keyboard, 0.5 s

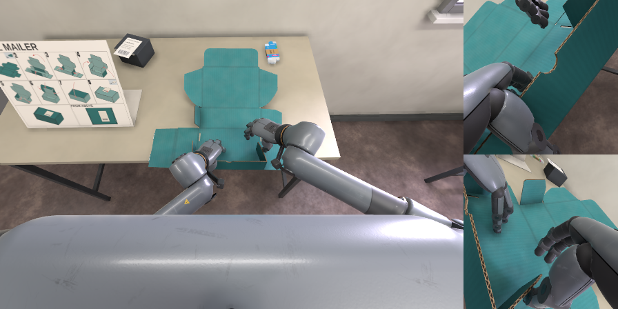R 86 614 331, -9 99 11, -66 -14 73, 49, tips 16 13 124, 26 79 125, 6 79 125, -16 80 121. L -60 668 277, 0 100 3, -36 3 -93, 96, tips 17 13 122, 29 -106 124, 6 -107 125, -18 -107 121. Base. Head 0 65. Camera 1485, 0 91 42, 100 0 0

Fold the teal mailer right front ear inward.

R> a40 f1 s27 k5 l4 x3 thumb 0 1 0 L> thumb -1 -1 -1 middle 0 -1 -1
